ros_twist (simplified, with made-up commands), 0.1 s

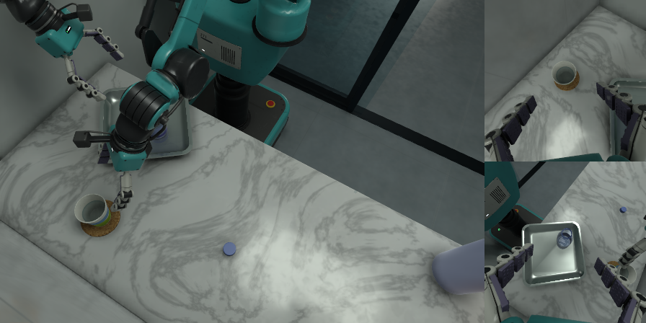R 505 -41 240, -19 47 -86, 93 38 0, 116. L 704 88 158, 43 -30 -85, -57 -82 0, 114. Camera 810 459 821, -42 -19 -89, -50 86 5

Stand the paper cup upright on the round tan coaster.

finished: true
